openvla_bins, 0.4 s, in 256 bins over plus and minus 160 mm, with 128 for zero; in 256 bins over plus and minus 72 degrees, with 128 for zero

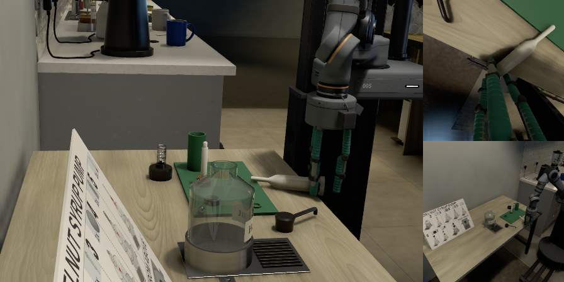R 239 95 1266, -5 95 29, -99 -9 11, 52. Base. Camera 467, 5 -95 -29

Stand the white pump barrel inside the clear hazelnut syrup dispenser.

128 128 128 128 128 128 53 128 128 128
